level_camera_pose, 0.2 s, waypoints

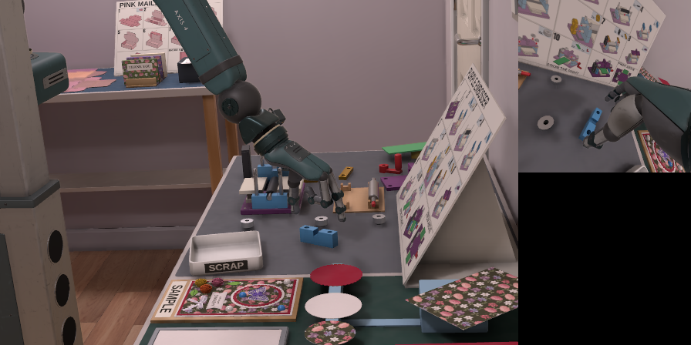R 64 528 1438, 12 99 11, 79 -2 -61, 57, tips 15 -2 125, 15 96 125, 6 43 74. Base. Camera 591, -2 30 95, 100 8 0
R516632609512599511579498439057t500500500i500500500m500500500 B500500500

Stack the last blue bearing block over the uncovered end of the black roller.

R515636609511599511580498439057t500499500
